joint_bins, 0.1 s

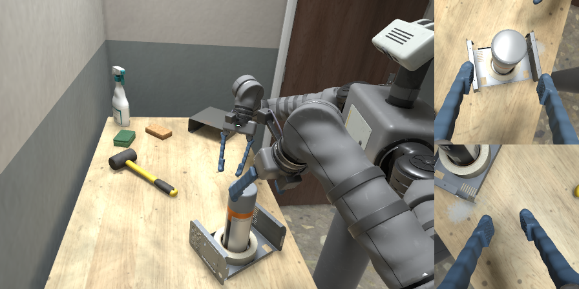R joints 61 28 -51 123 -144 119 -36, 435 -9 126, 10 44 -89, 98 -22 0, 40. L joints 81 81 -49 132 -94 100 -40, 369 251 258, 21 -48 -85, -91 -41 0, 96. Camera 433 797 669, 5 -87 -50, -99 -11 8

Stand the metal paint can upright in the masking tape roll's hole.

done
